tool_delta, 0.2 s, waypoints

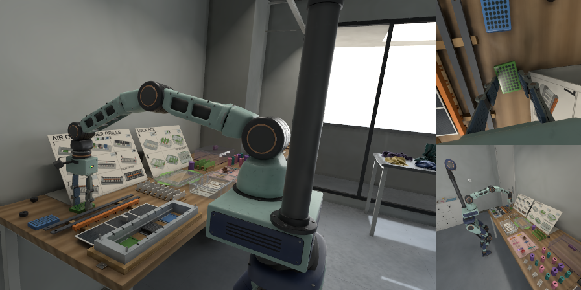R -490 423 883, -1 100 0, -94 0 33, 49. Base. Camera 1211, 1 17 98, 100 -8 0

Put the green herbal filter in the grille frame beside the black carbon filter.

R500500500500500500490 B500500500
